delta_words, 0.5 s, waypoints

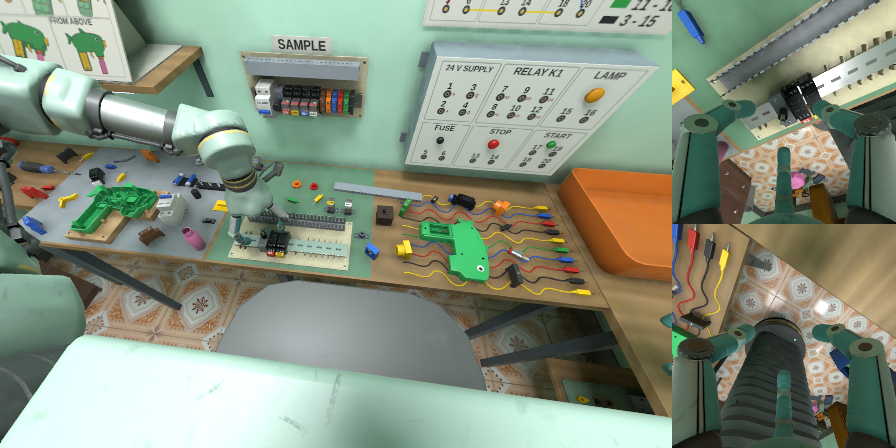R 518 385 41, 0 100 0, -12 0 -99, 73, tips 0 -45 147, 38 22 147, -38 22 147. L -179 463 321, -2 100 1, 99 2 -10, 74, tips 0 45 147, 39 -22 147, -39 -23 147. Base. Head 7 55. Camera 544, 0 82 58, 100 0 0

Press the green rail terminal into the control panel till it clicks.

R right 1 open 1t500500500i500500500m500500500 L right 105 up 11 away 34 tipaway 1 ccw 39 tipright 1 open 1t500500500i500500500m500500500 B500500500
